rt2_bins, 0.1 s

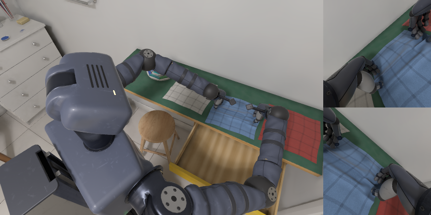R 711 -202 853, -1 6 -100, 91 42 1, 22, tips 15 29 124, 21 65 125, 4 65 125, -12 66 122, -28 68 110. L 645 -17 853, 2 -6 -100, -99 -17 -1, 25, tips 15 -27 124, 21 -67 125, 4 -67 125, -13 -68 122, -28 -70 110. Base. Camera 39 -277 1643, 38 47 -80, 74 -67 -5

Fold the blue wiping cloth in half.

0 128 127 128 129 125 128 182 128 128 128 128 128 128 128 129 128 128 128 128 128 128 128 127 128 128 128 126 128 134 128 128 128 128 128 128 128 128 128 128 127 128 128 128 128 128 128 128
